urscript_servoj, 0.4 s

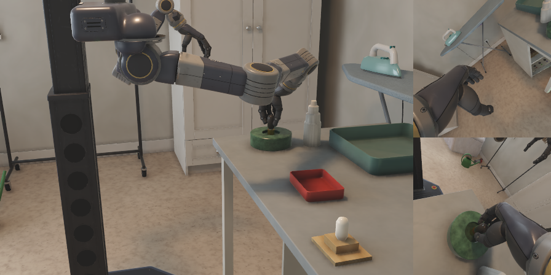R joints 11 79 -80 53 112 -85 -81, 514 15 886, 0 1 -100, -50 87 1, 22, tips 15 28 125, 22 64 125, 4 65 125, -12 60 122, -27 62 109. L joints -90 -67 144 109 77 -109 0, 348 448 1047, 0 0 -100, -100 0 0, 73, tips 15 -3 124, 21 -91 125, 4 -91 125, -12 -92 122, -28 -93 108. Torso joints 518. Base. Camera -3 -1386 1312, 20 93 -31, 98 -21 -2
servoj([0.1957, 1.3873, -1.3912, 0.9171, 1.9574, -1.4804, -1.4117]) # right
rq_move(197) # right
set_thumb([0.015, 0.028, 0.125]) # right
set_index([0.022, 0.064, 0.125]) # right
set_middle([0.004, 0.065, 0.125]) # right
set_ring([-0.012, 0.060, 0.122]) # right
set_little([-0.027, 0.062, 0.109]) # right
servoj([-1.5648, -1.1628, 2.5050, 1.9001, 1.3359, -1.8987, -0.0069]) # left
rq_move(61) # left
set_thumb([0.015, -0.003, 0.124]) # left
set_index([0.021, -0.091, 0.125]) # left
set_middle([0.004, -0.091, 0.125]) # left
set_ring([-0.012, -0.092, 0.122]) # left
set_little([-0.028, -0.093, 0.108]) # left
set_torso([0.518])
set_base([0.000, 0.000, 0.0000])

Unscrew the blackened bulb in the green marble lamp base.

servoj([0.2218, 1.3799, -1.3932, 0.9657, 1.9385, -1.4359, -1.3318]) # right
rq_move(185) # right
set_thumb([0.015, 0.026, 0.124]) # right
set_index([0.022, 0.067, 0.125]) # right
set_middle([0.004, 0.068, 0.125]) # right
set_ring([-0.012, 0.064, 0.122]) # right
set_little([-0.027, 0.066, 0.109]) # right
servoj([-1.5655, -1.1636, 2.5051, 1.9007, 1.3362, -1.8990, -0.0054]) # left
rq_move(59) # left
set_index([0.021, -0.092, 0.125]) # left
set_little([-0.028, -0.094, 0.107]) # left
set_base([0.000, 0.000, 0.0001])
